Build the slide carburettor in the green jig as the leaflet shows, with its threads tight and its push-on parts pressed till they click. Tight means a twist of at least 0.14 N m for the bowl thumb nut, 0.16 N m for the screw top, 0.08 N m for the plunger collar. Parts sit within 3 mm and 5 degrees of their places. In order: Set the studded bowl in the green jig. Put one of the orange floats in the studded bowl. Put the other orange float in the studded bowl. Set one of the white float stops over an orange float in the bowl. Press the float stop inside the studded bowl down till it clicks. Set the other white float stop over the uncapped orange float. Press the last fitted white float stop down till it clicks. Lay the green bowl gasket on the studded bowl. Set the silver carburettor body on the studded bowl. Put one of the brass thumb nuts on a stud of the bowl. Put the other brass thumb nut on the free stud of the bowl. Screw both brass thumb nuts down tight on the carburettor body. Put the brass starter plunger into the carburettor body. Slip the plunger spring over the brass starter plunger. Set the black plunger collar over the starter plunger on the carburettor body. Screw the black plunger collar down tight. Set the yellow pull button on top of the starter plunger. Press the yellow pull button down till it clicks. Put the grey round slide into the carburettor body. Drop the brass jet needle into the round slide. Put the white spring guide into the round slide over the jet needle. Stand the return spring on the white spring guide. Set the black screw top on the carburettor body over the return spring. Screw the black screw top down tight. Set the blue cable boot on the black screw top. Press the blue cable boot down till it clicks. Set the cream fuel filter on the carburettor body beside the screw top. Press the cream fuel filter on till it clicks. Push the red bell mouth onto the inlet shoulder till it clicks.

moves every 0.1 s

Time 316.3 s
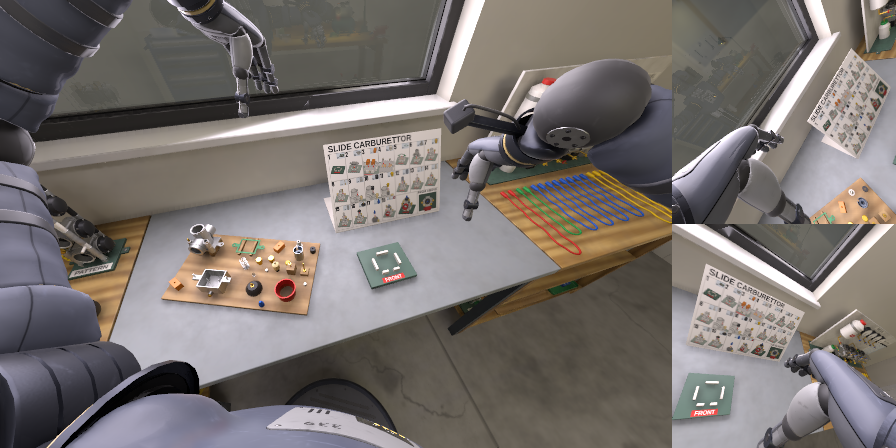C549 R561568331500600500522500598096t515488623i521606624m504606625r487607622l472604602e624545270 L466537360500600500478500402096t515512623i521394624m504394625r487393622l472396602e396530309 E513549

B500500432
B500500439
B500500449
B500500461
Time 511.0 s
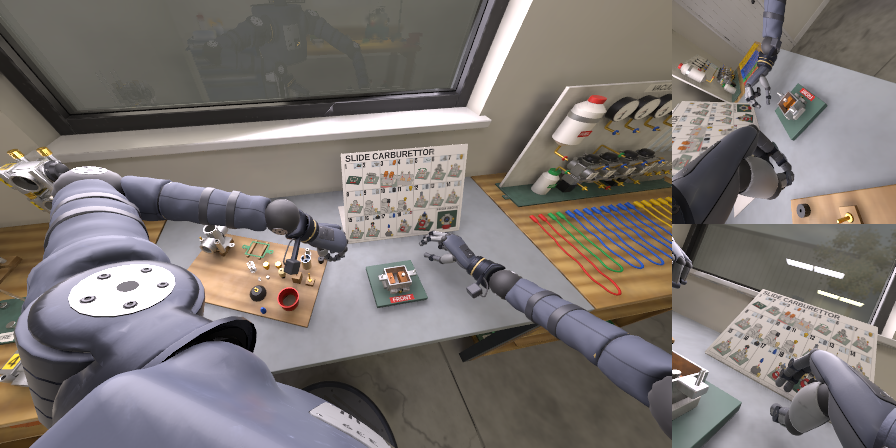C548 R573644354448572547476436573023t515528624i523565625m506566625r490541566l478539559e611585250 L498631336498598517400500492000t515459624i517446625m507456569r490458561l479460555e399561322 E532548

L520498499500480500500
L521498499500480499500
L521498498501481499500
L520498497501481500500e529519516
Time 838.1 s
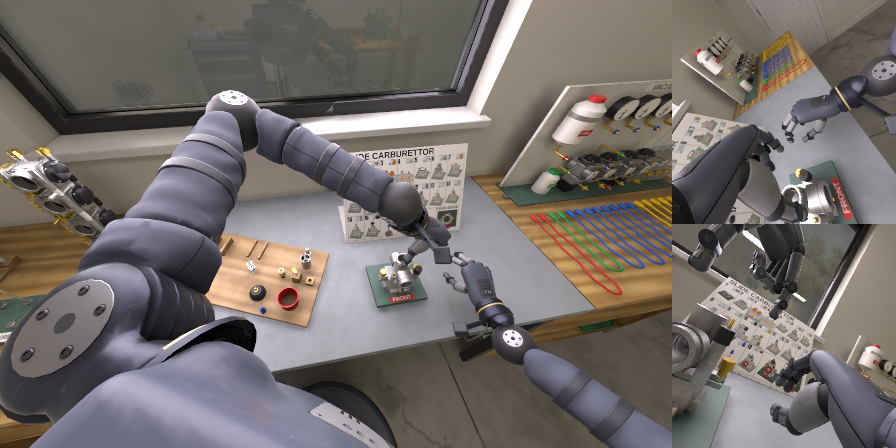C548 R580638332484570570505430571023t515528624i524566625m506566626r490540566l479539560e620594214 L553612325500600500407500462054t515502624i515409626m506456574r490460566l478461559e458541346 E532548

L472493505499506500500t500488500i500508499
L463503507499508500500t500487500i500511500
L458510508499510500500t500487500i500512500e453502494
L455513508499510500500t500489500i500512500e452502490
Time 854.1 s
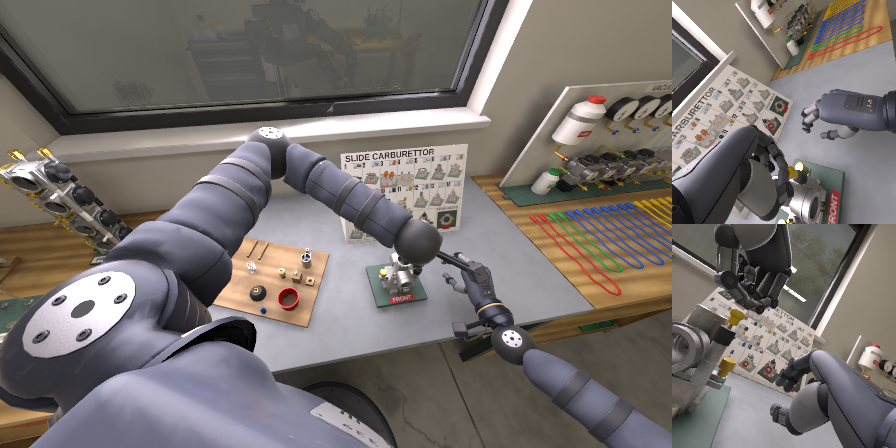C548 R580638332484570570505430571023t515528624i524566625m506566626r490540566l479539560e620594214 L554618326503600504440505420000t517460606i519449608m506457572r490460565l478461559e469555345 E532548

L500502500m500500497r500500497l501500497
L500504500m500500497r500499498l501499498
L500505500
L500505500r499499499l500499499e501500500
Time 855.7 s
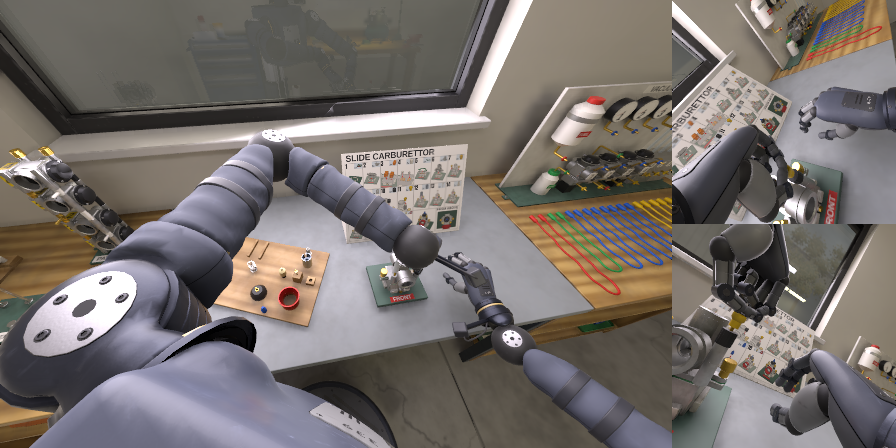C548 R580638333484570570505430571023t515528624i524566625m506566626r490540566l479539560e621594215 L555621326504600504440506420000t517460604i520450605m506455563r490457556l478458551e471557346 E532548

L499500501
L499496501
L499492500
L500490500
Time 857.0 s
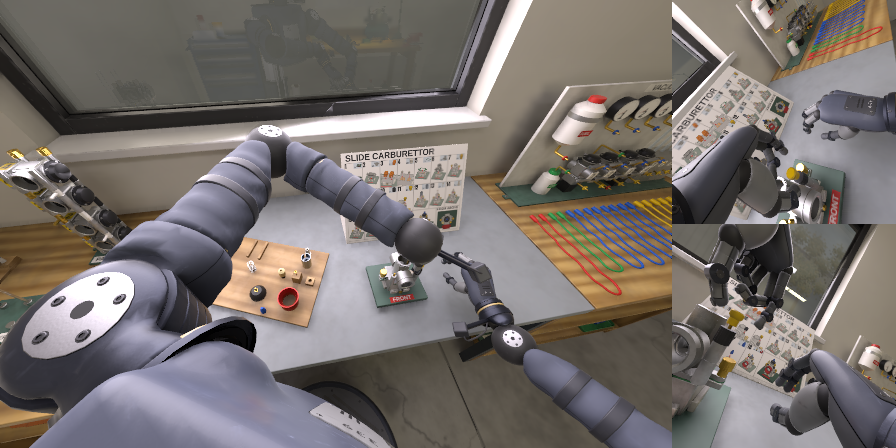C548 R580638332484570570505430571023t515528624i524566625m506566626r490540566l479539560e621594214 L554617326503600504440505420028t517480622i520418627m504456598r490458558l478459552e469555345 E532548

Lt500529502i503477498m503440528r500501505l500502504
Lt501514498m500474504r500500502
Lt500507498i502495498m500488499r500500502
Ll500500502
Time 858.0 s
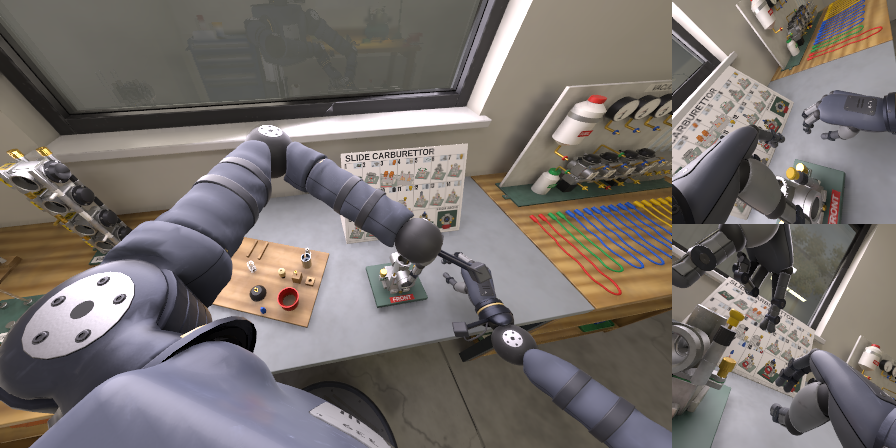C548 R580638332484570570505430571023t515528624i524566625m506566626r490540566l479539560e621594214 L554617326503600504440505420096t515512623i524394624m506394625r490460566l479461559e469555345 E532548

L500499500t500492501i500503501m500504500
L500492500t500484501i500510500m500512500
L498484500t500485501i500512500m500513500e498487501
L490481502500502500500t499487500i500510499m500513500
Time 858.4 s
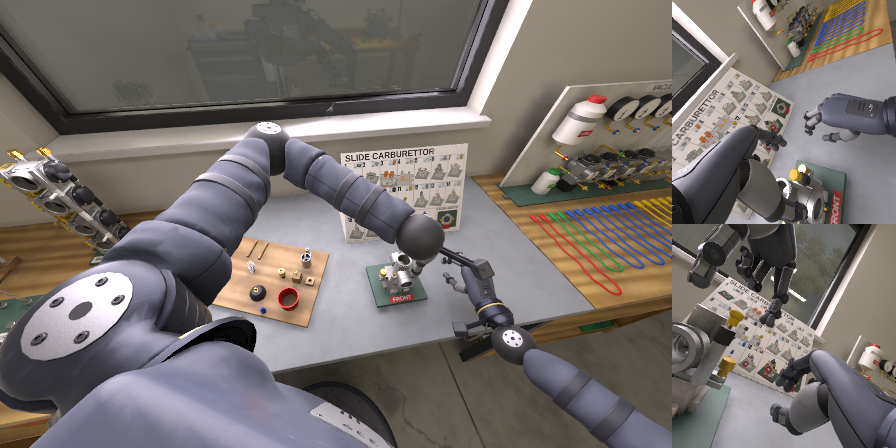C548 R580638332484570570505430571023t515528624i524566625m506566626r490540566l479539560e621594214 L554614326503600504440505420079t516498624i524405626m506404625r490460566l479461559e469552346 E532548

L480484504500504500500t499487500i500511500m500512500
L467496508500506500500t500486500i500513500m500512500
L457509511499508501500t500492500i500513500m500512500
L451517512499509501500t500496500i500510500m500510500e437505495
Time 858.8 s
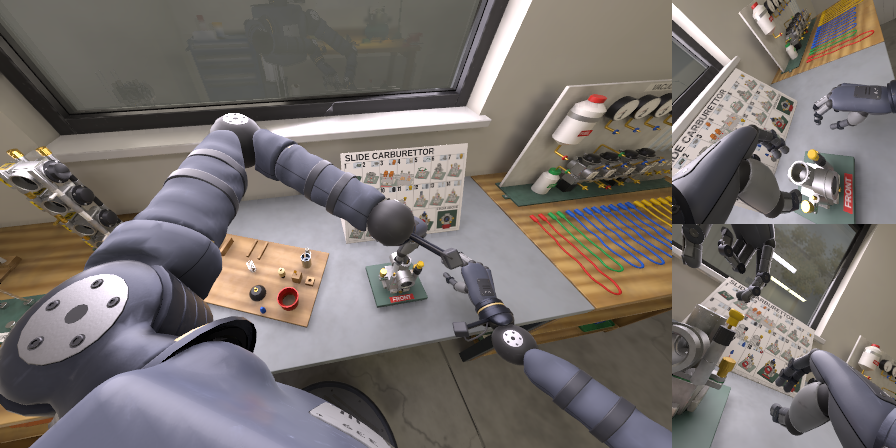C548 R580638332484570570505430571023t515528624i524566625m506566626r490540566l479539560e620594215 L544611328503600504435505424053t515485624i524418625m506417625r490460566l479461559e452550347 E532548

L450519512499510501500t500498500i500505500m500505500e436504490
L451518511499510501500t500498500i500503500m500503500e435504485
L451518511499509501500t501490498i500505499m500505499r500500499l500500499e437505479
L451518512499509501500t500499500i500501500m500501500r500499500l500501500e438503474
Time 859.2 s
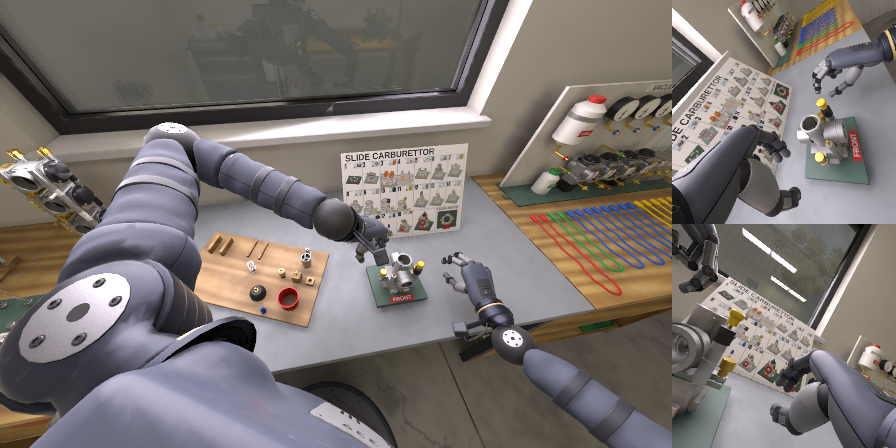C548 R580638332484570570505430571023t515528624i524566625m506566626r490540566l479539560e621594214 L523619333502600502425503434043t515482624i524425625m506424625r490460566l479461559e425552341 E532548

L451518512499510501500t501490499i500505500m500505499r500500499l500500499e441501469
L451518512500510500500t500504501i500498501m500498501r500500501l501500501e446500465
L451518512500509501500
L452518512499509501500
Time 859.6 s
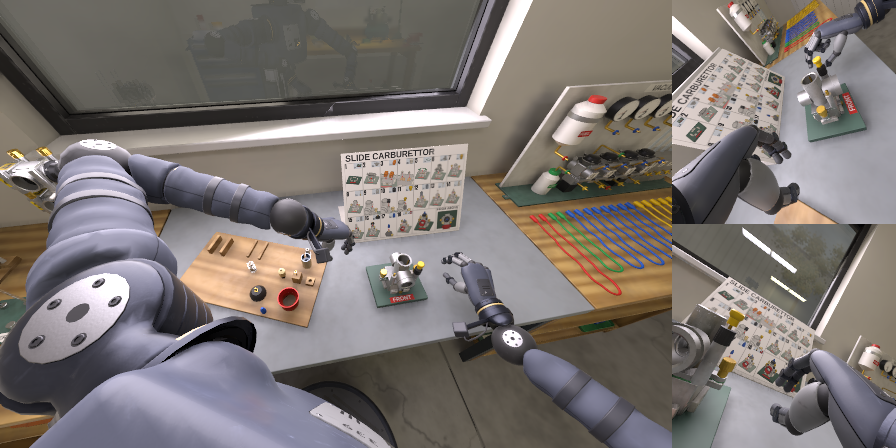C548 R580638332484570570505430571023t515528624i524566625m506566626r490540566l479539560e621594214 L499628339501600501415502447038t516479624i524427626m506426625r490460566l479461560e402553326 E532548

L453518512499509501500m500499500
L458515511500508501500
L465513509500507501500
L477511505500505500500
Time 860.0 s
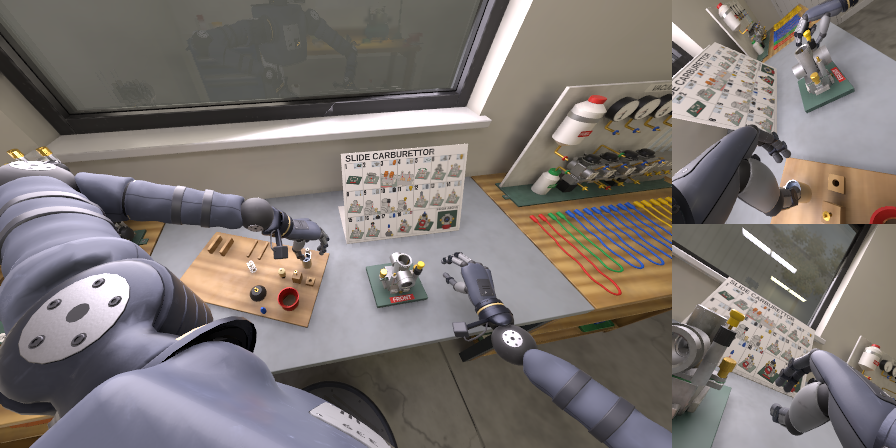C548 R580638332484570570505430571023t515528624i524566625m506566626r490540566l479539560e621594214 L481634343500600500410500457041t515481624i524426626m506425625r490460567l479461560e389553313 E532548

L487510503500503500500
L494506502
hold
L500500500
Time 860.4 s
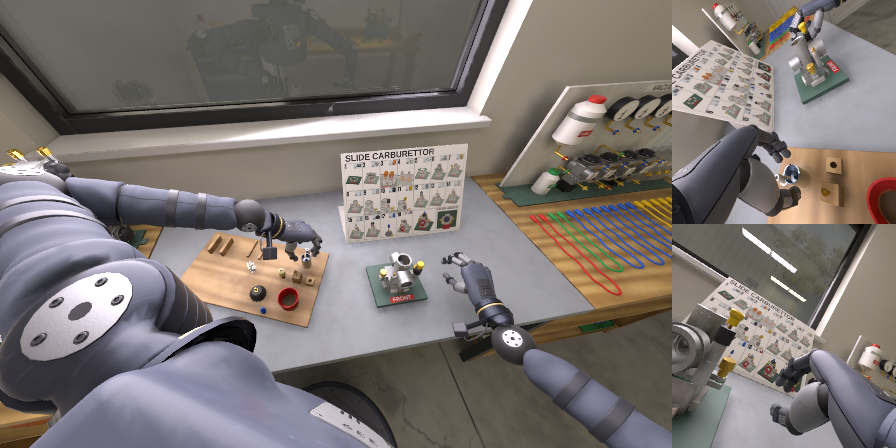C548 R580638332484570570505430571023t515528624i524566625m506566626r490540566l479539560e621594214 L478637344500600500409501459041t515481624i524426626m506425625r490460567l479461560e388553310 E532548

hold
L501501500
L501505501
L501510502
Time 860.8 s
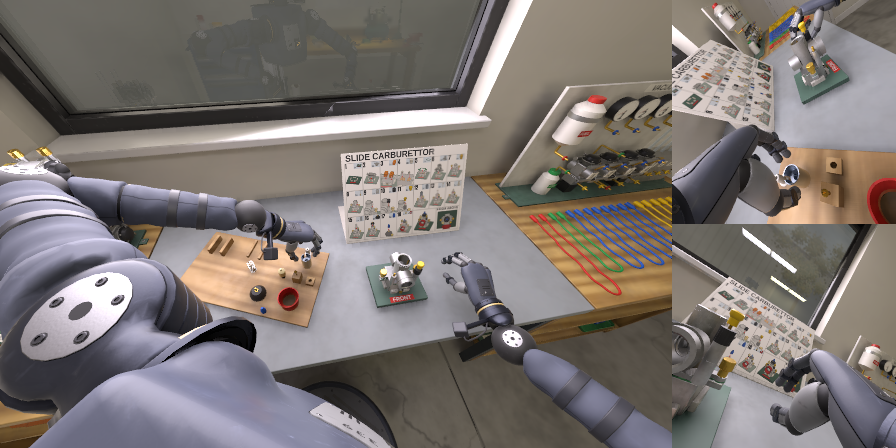C548 R580638332484570570505430571023t515528624i524566625m506566626r490540566l479539560e621594214 L478638344500600500409500459041t515481624i524426626m506425625r490460567l479461560e388553311 E532548

L501512502
L500511501
L500507500
hold
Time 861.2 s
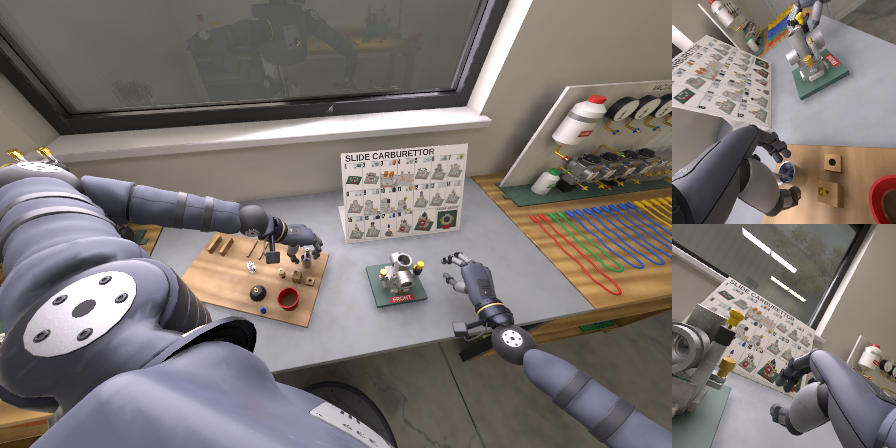C548 R580638332484570570505430571023t515528624i524566625m506566626r490540566l479539560e621594214 L478642345500600500409500459041t515481624i524426626m506425625r490460567l479461560e390554314 E532548

hold
hold
Lt500494500i500506500m500505500
hold
Li500506500m500505500
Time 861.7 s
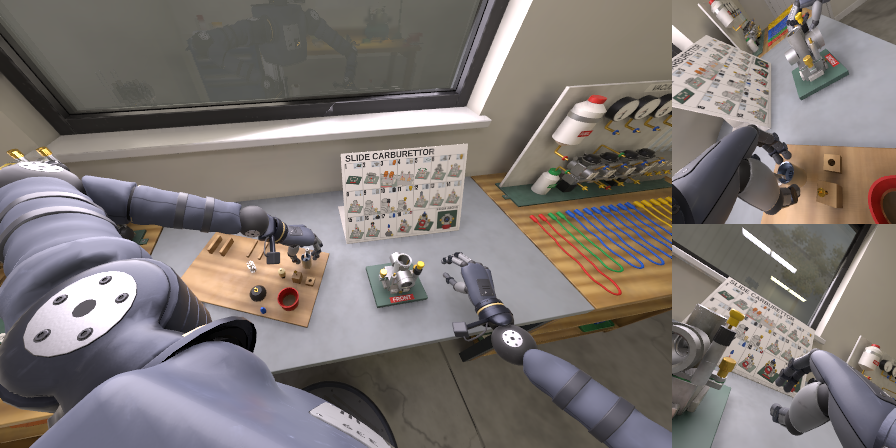C548 R580638332484570570505430571023t515528624i524566625m506566626r490540566l479539560e621594214 L478642345500600500409500459036t515479624i524428626m506427625r490460567l479461560e390554314 E532548

Lt500496500i500506500m500505500
Lt500496500i500506500m500505500
Lt499496500i500507500m500505500
Lt499500500i500502500m500505500
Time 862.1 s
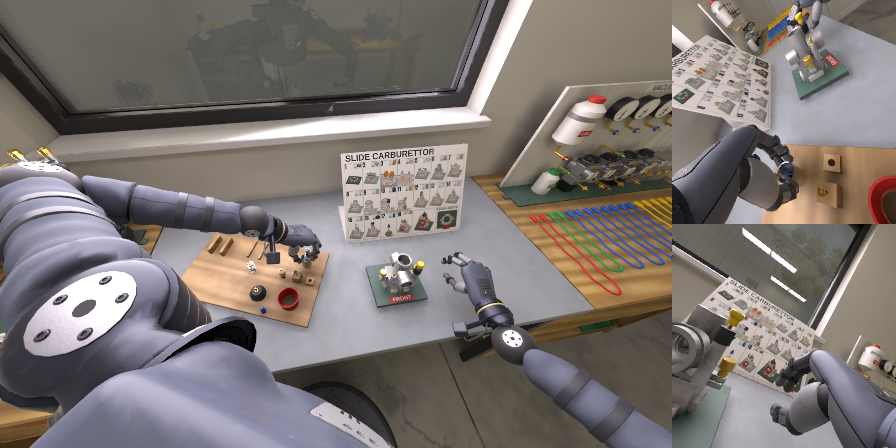C548 R580638332484570570505430571023t515528624i524566625m506566626r490540566l479539560e621594214 L478642345500600500409500459025t515474625i524436626m506433626r490460567l479461560e390554314 E532548

Lt500495499i499503499m500502499r500500499l500500499
Lt501488497i499505498m500503498r500500497l500500498
Lt502483495i499507497m500505497l500500497
Lr500500497
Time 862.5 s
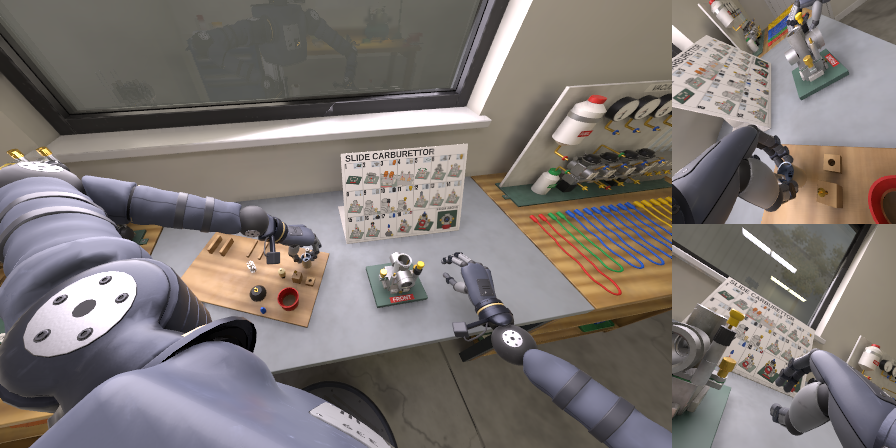C548 R580638332484570570505430571023t515528624i524566625m506566626r490540566l479539560e621594214 L478642345500600500409500459023t515473624i524437626m506434625r490460565l479461558e390554314 E532548

Li499508498m500507498r500500497l501500497
Lt501486497i499509498r500500497
Lr500500497l501499498
Lr500500497l500500498
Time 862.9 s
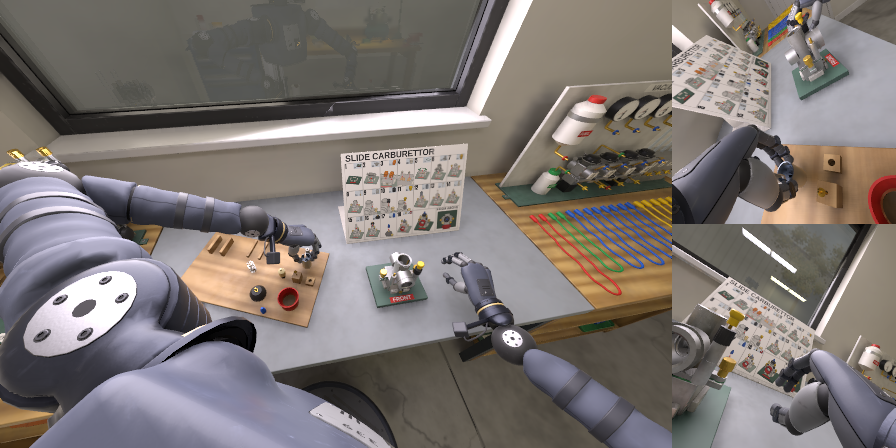C548 R580638332484570570505430571023t515528624i524566625m506566626r490540566l479539560e621594214 L478642345500600500409500459022t515473624i524437626m507434625r490460561l479461555e390554314 E532548

L500495500
L500487500t502485496r500499497l500500498
L503478499
L510472498500501500500
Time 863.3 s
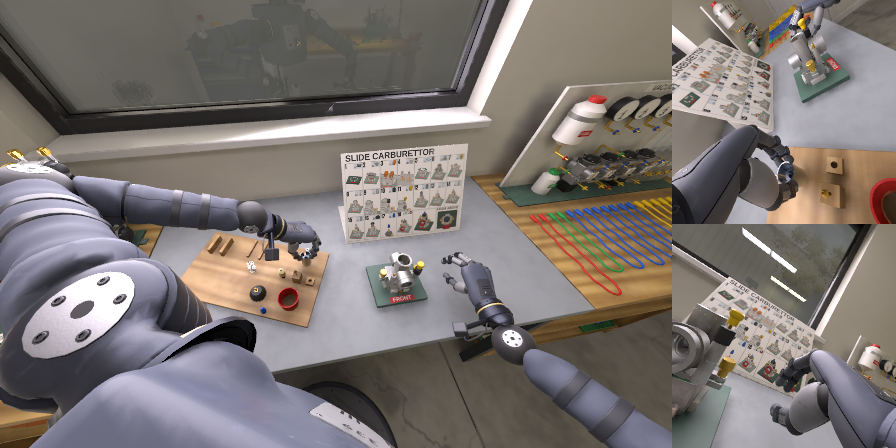C548 R580638332484570570505430571023t515528624i524566625m506566626r490540566l479539560e621594214 L478638345500600500409500459022t515473624i525437626m507434625r490459558l479460553e389553312 E532548

L514474497500505500500r499499499l500499499
L514482497500512500500
L516488497500517500500
L520490496499519500500r500499499l500499499
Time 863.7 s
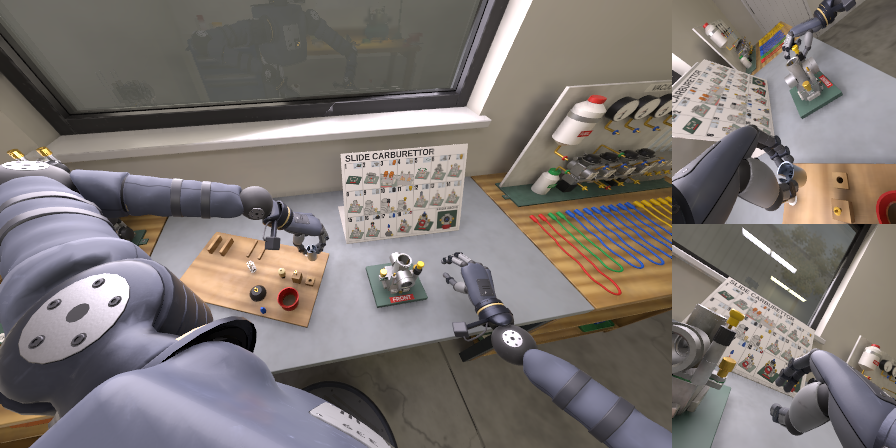C548 R580638332484570570505430571023t515528624i524566625m506566626r490540566l479539560e621594214 L484629343500600500404500473022t515473624i525437626m507434625r490459557l478459552e390553314 E532548

L524488495499520500500
L526487495500520500500
L527486494500520500500
L526487494500519500500
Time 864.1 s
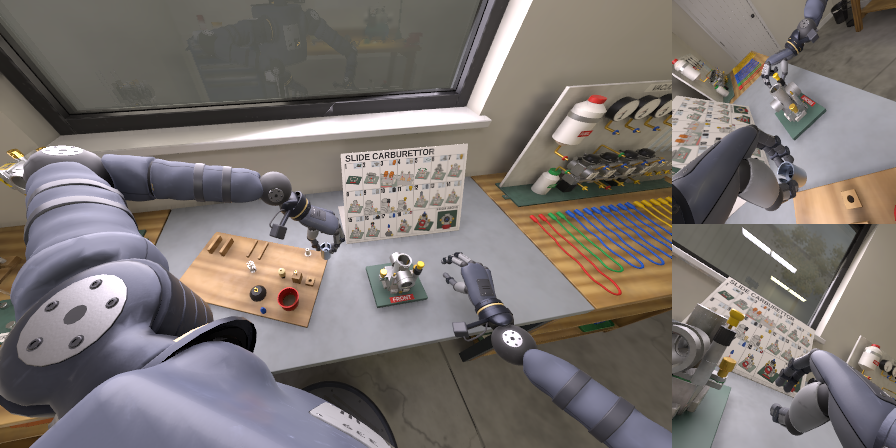C548 R580638332484570570505430571023t515528624i524566625m506566626r490540566l479539560e621594214 L494625341500600500400500499022t515473624i525437626m507434625r490458556l478458551e399552323 E532548

L526487494500519500500e525494523
L526487494500520500500e527494521
L527487494500520499500e529494520
L526488494500519499500
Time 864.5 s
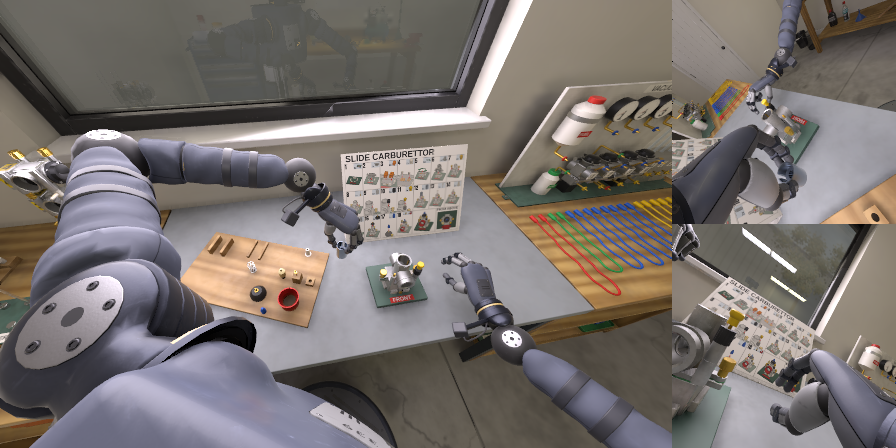C548 R580638332484570570505430571023t515528624i524566625m506566626r490540566l479539560e621594214 L506618339500600500405500531022t515473624i525437626m507434625r490458556l478458551e410550332 E532548

L526487495500519500500
L526487495500519500500
L526487494500519500500
L526487494500520500500
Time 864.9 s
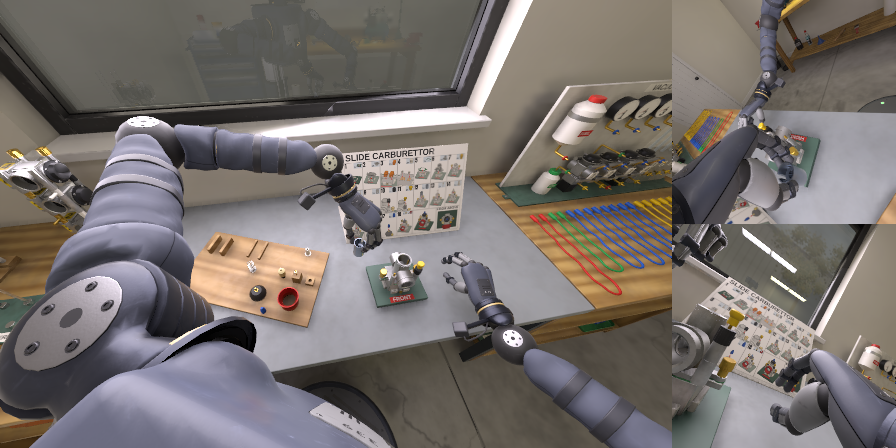C548 R580638332484570570505430571023t515528624i524566625m506566626r490540566l479539560e621594214 L518613336500600500417500556022t515473624i525437626m507434625r490458556l478458551e423548340 E532548

L526487494500520500500
L526487494500519500500t503485496r500499499e537494511
L527487494500519500500
L526487494500519500500
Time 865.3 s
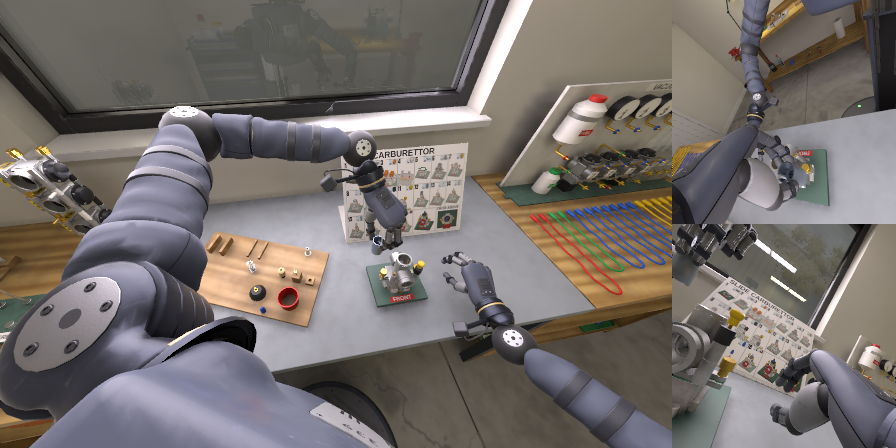C548 R580637332484570570505430571023t515528624i524566625m506566626r490540566l479539560e621594214 L529607334500600500437500578022t516473625i525437626m507435625r490457556l478458551e440546345 E532548

L526487494500519500500
L526487495500519500500
L523489495500519500500
L517493496500519500500e534498500
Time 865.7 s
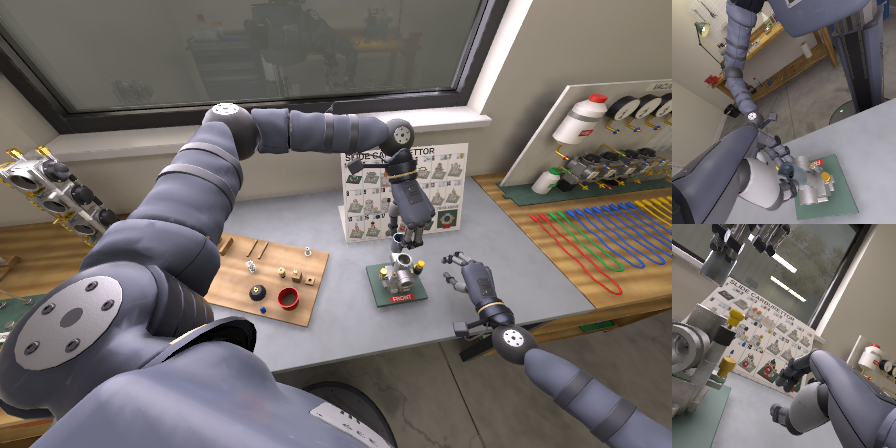C548 R580637332484570570505430571023t515528624i524566625m506566626r490540566l479539560e621594214 L539602332500600499462501592022t517473625i525437626m507435625r490457556l478458551e456546346 E532548

L513501497500516500500e529501499
L514512497500509499500e521504498
L512519497e516509499
L507518499501500500500
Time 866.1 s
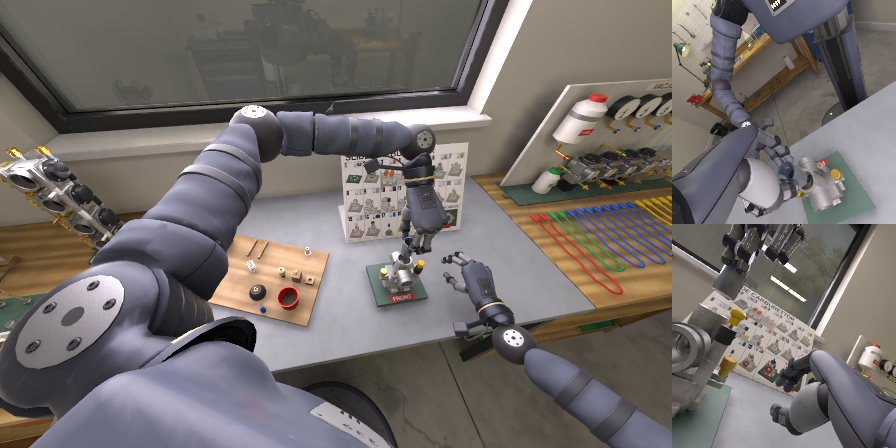C548 R580637332484570569505430572023t515528624i524566625m506566626r490540566l479539560e621594214 L545605330500600499476501597022t517473625i525437626m507435625r490457556l478458551e466547346 E532548

L502513500
L499508500
L499501500
hold
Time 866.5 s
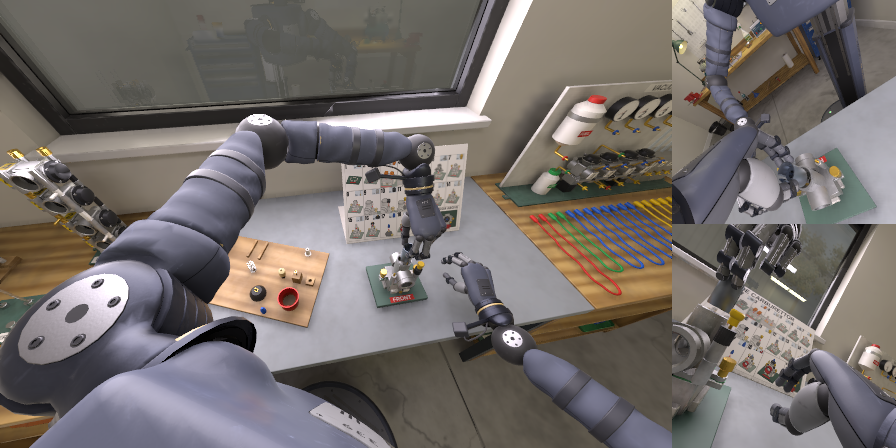C548 R580638332484570570505430571023t515528624i524566625m506566626r490540566l479539560e621594214 L546610330500600500476500597022t517473625i525437626m507435625r490457556l478458551e467550346 E532548

hold
L500501499500501500500t500485496
L499504499500502501500
L499506499
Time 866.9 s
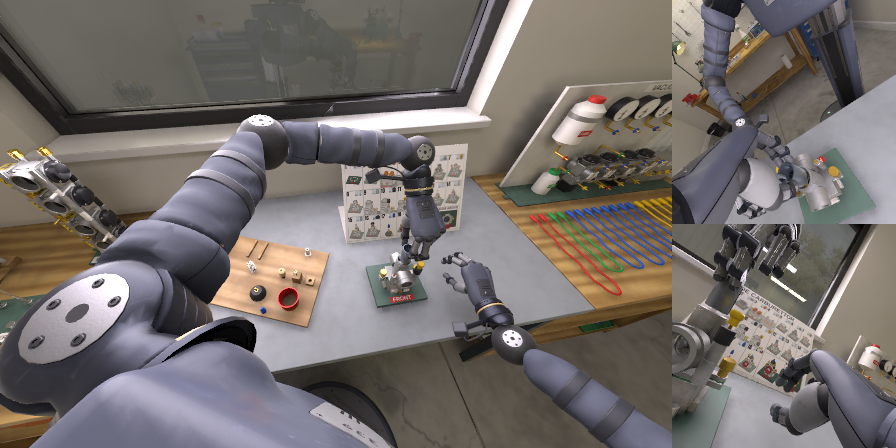C548 R580638332484570570505430571023t515528624i524566625m506566626r490540566l479539560e621594214 L546611330499600500478500597022t516473625i525437626m507435625r490457556l478458551e467550346 E532548

L499507500
L499508500
L500509500
L500508500
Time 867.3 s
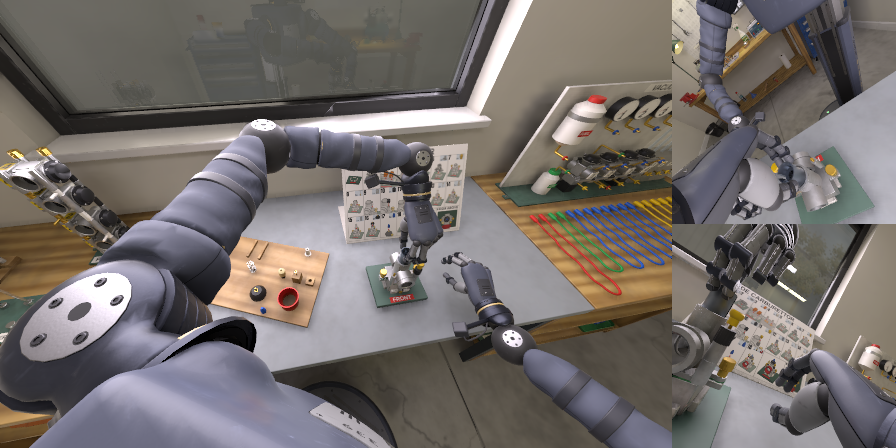C548 R580638332484570570505430571023t515528624i524566625m506566626r490540566l479539560e621594214 L545614330499600500478500598022t516473624i525437626m507435625r490457556l478458551e468552346 E532548

L500508500
L500508500
L500508500
L500508500
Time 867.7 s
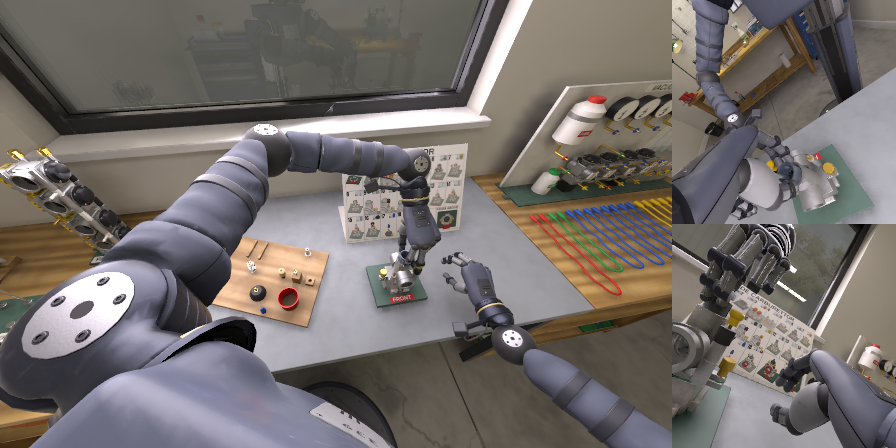C548 R580638332484570570505430571023t515528624i524566625m506566626r490540566l479539560e621594214 L545618330499600500478500597022t516473624i525437626m507435625r490457556l478458551e468554346 E532548

L500508500
hold
hold
hold
L500502500t501492498i499504499m500503499
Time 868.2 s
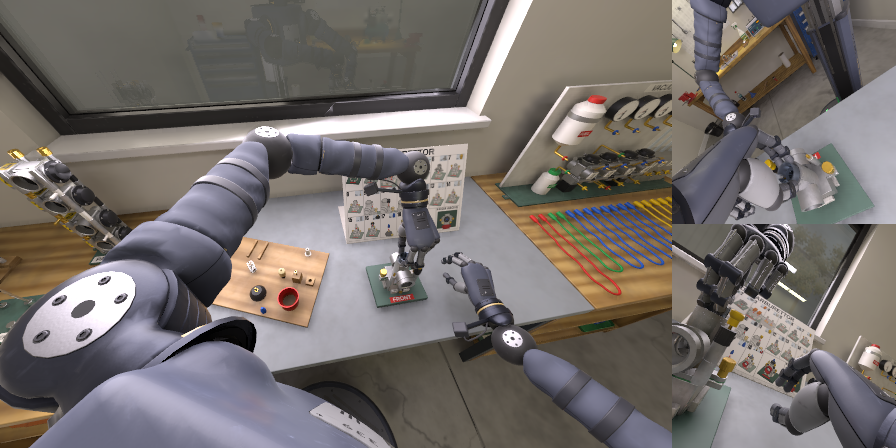C548 R580638332484570570505430571023t515528624i524566625m506566626r490540566l479539560e621594214 L546619330499600500478500598022t516473625i525437626m507435625r490457556l478458551e468555346 E532548

Lt501500500i500500501m500501500
Lt500501500i500498500m500498500
Lt500502500i500497500m500497500
Lt500503500i500496500m500496500
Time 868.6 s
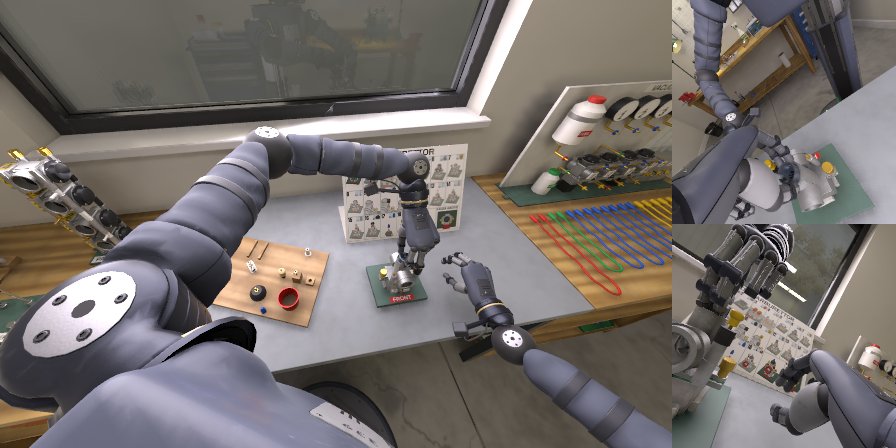C548 R580638332484570570505430571023t515528624i524566625m506566626r490540566l479539560e621594215 L546619330499600500478500598025t516475625i525436626m507434625r490457556l478458551e468556346 E532548

Lt500506500i500491500m500492501r500501502l500501501
Lt500503500i500493500m500491501r500502506l501503503
Lt499501500m500491501r500501504l501502505
Li499499500m500498500r500503504
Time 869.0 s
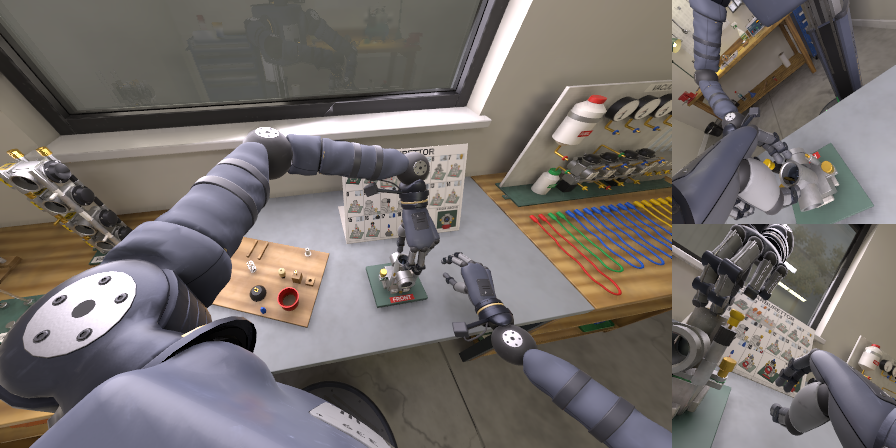C548 R580638332484570570505430571023t515528624i524566625m506566626r490540566l479539560e621594214 L545620330499600500478500598038t516479625i525428626m507425626r490459560l479461554e468556346 E532548

Lm500502500r500501505l500500502
Ll500500502
hold
L500496500m500501500r500500502l500500502
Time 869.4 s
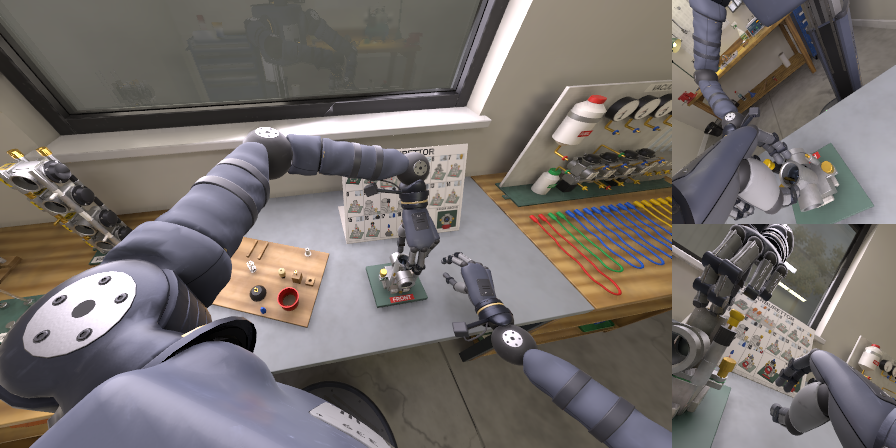C548 R580638332484570570505430571023t515528624i524566625m506566626r490540566l479539560e621594214 L545620330499600500478500598037t515479625i524427626m507427626r490460565l478461557e468556346 E532548

L500491500e501492501
Re501499501 L500490500r500500501l500500502
L500494499
hold
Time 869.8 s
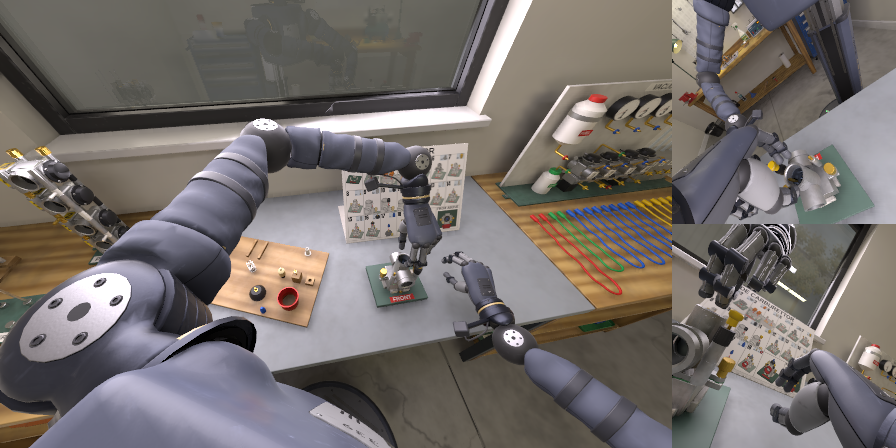C548 R580638332484570570505430571023t515528624i524566625m506566626r490540566l479539560e621594215 L545616330499600500478500598036t515479625i524427626m507427626r490460566l478461559e468552346 E532548

hold
hold
Lt500501500i500499500m500501499
Lt500508501i499490501m499510495
Lt500520501i496478501m498525477
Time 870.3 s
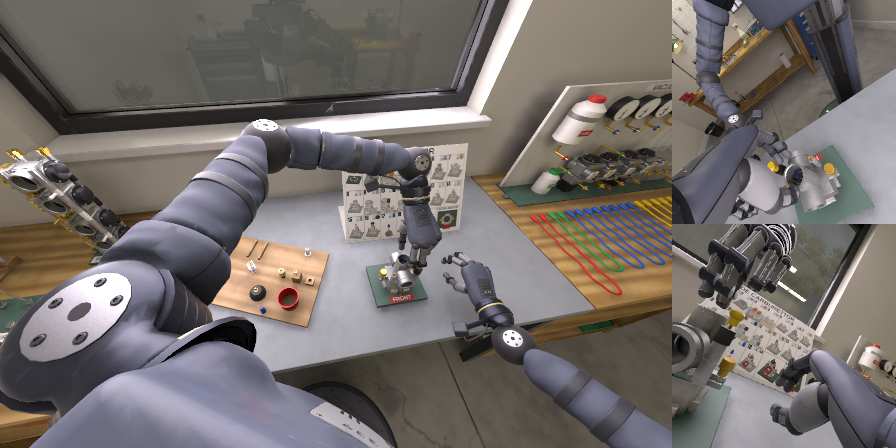C548 R580638332484570570505430571023t515528624i524566625m506566626r490540566l479539560e621594215 L545617330499600500478500598038t515481625i524425626m506430624r490460566l478461559e468552346 E532548

Lt500528499i495472498m499525462
Lt500525497i494477496m500516461
Li496487497m501505473
Lt500507498i496495498m501503490
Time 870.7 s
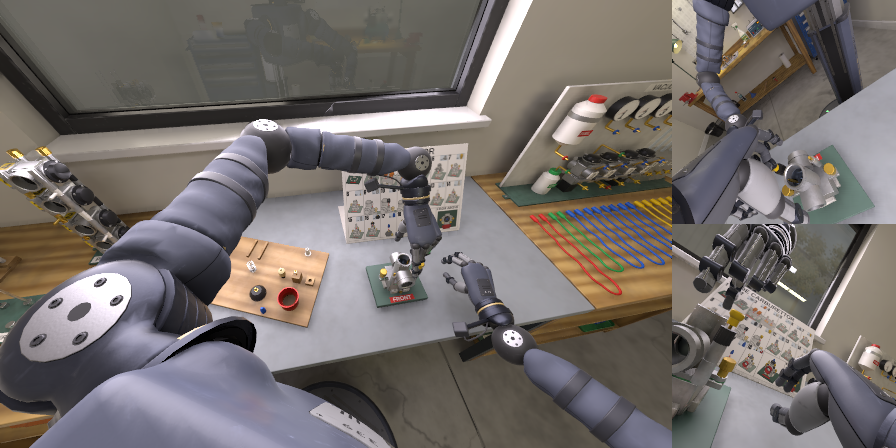C548 R580638332484570570505430571023t515528624i524566625m506566626r490540566l479539560e621594215 L545617330499600500478500598069t515510624i517395624m506456580r490460566l478461559e468552346 E532548

Li498499500m500501494
Lm500500497
hold
hold
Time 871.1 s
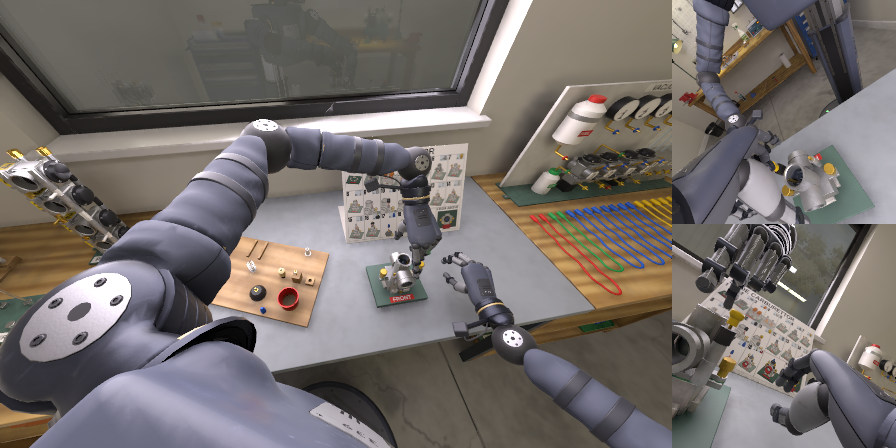C548 R580638332484570570505430571023t515528624i524566625m506566626r490540566l479539560e621594215 L545616330499600500478500598072t515512623i515394624m506456575r490460566l478461559e468552346 E532548

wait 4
L499494500t500492502i500503501
L499488500t501484501i500511502
L496485500t500484498i500511502
L492487500500499500500t500488495i500514497
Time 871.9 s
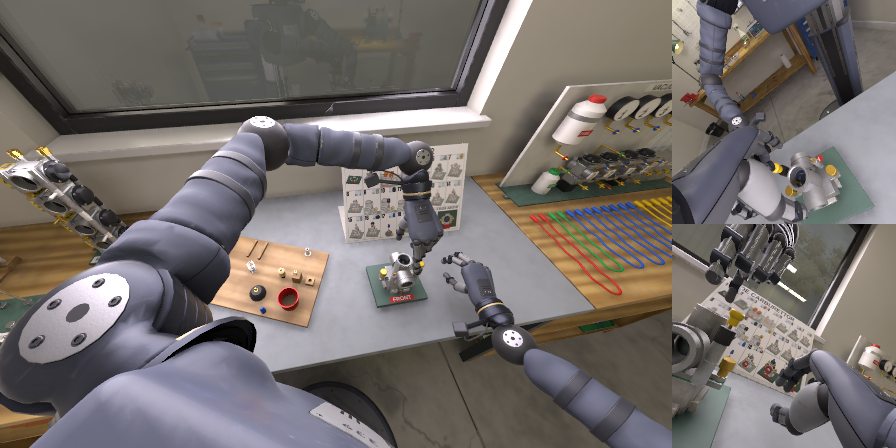C548 R580638332484570570505430571023t515528624i524566625m506566626r490540566l479539560e621594215 L545613330499600500478500598053t515498624i515404626m506456575r490460566l478461559e467550346 E532548

L487490501499497500500t500490488i500511492
L482493501499496499500t501490485i500512486
L475501502499494499500t501489487i501511485
L469509502498492499500t501487493i501510490
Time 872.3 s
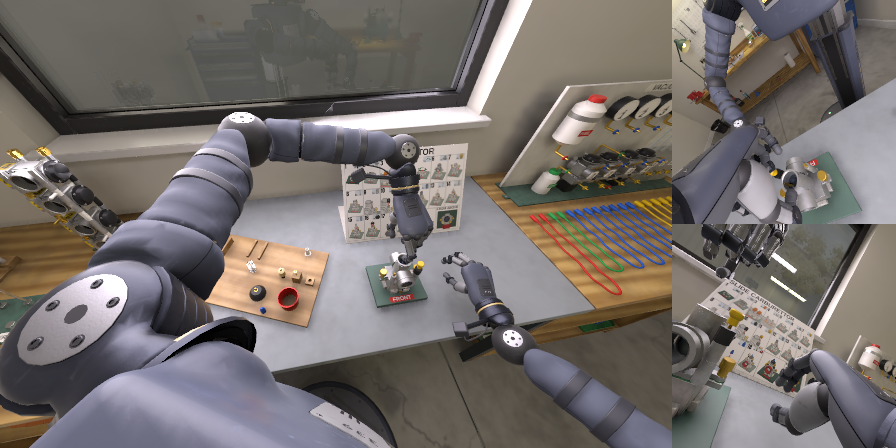C548 R580638332484570570505430571023t515528624i524566625m506566626r490540566l479539560e621594215 L537610331500600499472501596031t516485609i516420612m506456575r490460566l478461559e457550347 E532548

L466514502498491499500i501510496
L465515502498491499500t501489499i501510499
L464516501498491500500t501493500i501511500e461505494
L465515501499491500500i501505500e461501492
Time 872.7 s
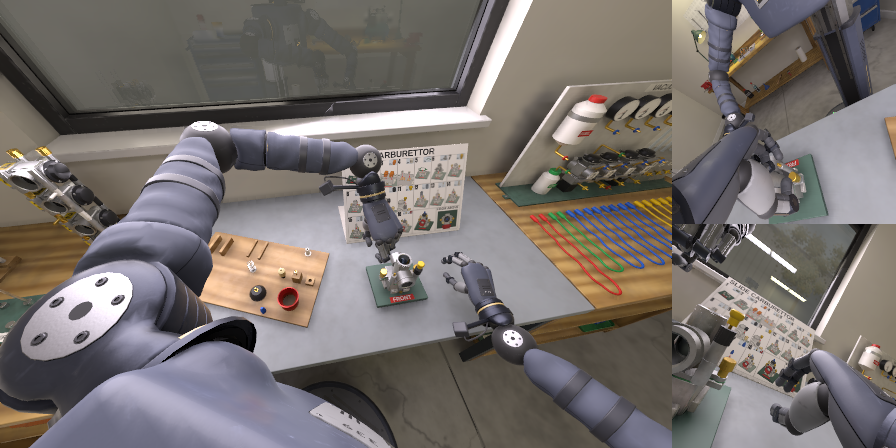C548 R580638332484570570505430571023t515528624i524566625m506566626r490540566l479539560e621594214 L525615331502600497461504592014t517473606i517431608m506456575r490460566l478461559e440553345 E532548

L465515502499491499500t500498500i500504500
L465515502498491499500t500503499i501504498m500500499l501500500
L464515502498492499500t501492495i503514493m500500497r500499498l501500498
L465515502499492499500t500499500i500501500m501500500r500499500l501500500
